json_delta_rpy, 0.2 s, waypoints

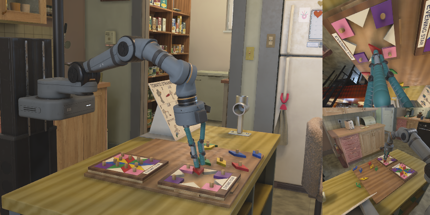R 749 -87 885, 18 10 -98, -88 -42 -21, 12. Base. Camera 1115 -1156 1256, -42 89 -17, 90 43 3

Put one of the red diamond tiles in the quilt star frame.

{"arm": {"position": {"x": 0.4, "y": 0.9, "z": -1.5}, "rotation": {"roll": 0.1, "pitch": -0.3, "yaw": -0.6}, "grip": 0.00}, "base": {"forward": 0.0, "left": 0.1, "turn_left": 0.0}}
